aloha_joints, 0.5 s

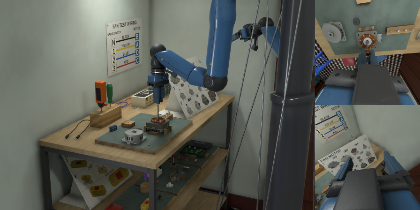R joints -1 -14 144 -1 -65 1, 495 -214 403, 91 0 -42, -1 -100 0, 94. L joints 20 -4 115 0 -111 -1, 383 325 173, 0 0 -100, 33 -94 0, 15. Torso joints 817. Base. Camera -1265 1230 713, 84 -46 -29, -48 -88 0
[0.348, -0.065, 2.003, 0.002, -1.940, -0.011, 0.16, -0.010, -0.250, 2.522, -0.015, -1.133, 0.014, 1.00, 0.817, 0.000, 0.000, 0.000]

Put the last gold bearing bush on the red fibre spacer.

[0.349, -0.073, 1.972, 0.002, -1.901, -0.012, 0.00, -0.010, -0.250, 2.522, -0.015, -1.133, 0.015, 1.00, 0.817, 0.000, 0.000, 0.000]
